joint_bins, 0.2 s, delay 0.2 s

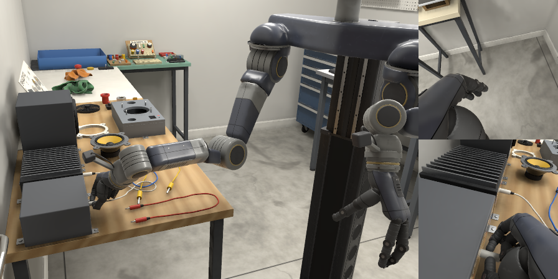R joints -6 43 14 54 -54 -86 120, 617 -361 32, 43 -21 -88, -44 -90 0, 0, tips 14 37 105, 19 57 109, 7 45 63, -10 43 56, -22 42 51. L joints 75 86 -90 132 -119 97 -34, 377 279 162, 29 -34 -89, -13 -94 31, 96, tips 15 12 123, 21 -106 124, 4 -106 125, -13 -107 122, -28 -104 102. Torso joints 627. Base. Camera 1023 516 613, -65 -66 -38, -72 69 3

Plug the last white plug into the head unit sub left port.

127 126 128 136 128 125 123 10 128 128 128 129 128 128 128 128 128 128 128 128 128 128 128 128 128 128 128 128 128 128 255 128 128 128 128 128 128 128 128 128 128 128 128 128 128 128 128 128 128 128
